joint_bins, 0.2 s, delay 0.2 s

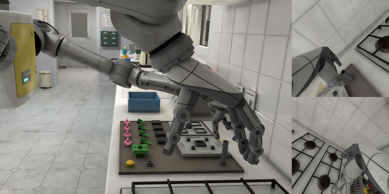R joints 66 109 -70 101 -88 48 -155, 547 -527 302, 0 0 -100, 98 -18 0, 104, tips 9 -10 133, 25 112 135, 6 113 135, -11 113 131. L joints 68 8 -56 60 33 -67 50, 801 -81 121, 0 0 -100, -98 21 0, 26, tips 14 -21 134, 17 -80 135, 7 -47 80, -11 -43 71. Torso joints 850. Base. Camera 397 -886 479, 13 96 -25, 99 -13 3

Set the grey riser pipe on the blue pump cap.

128 128 128 128 128 128 128 255 128 128 128 128 128 128 128 128 128 128 128 128 126 127 127 126 127 131 128 7 129 122 128 128 133 128 128 128 128 128 128 128 128 128 128 128
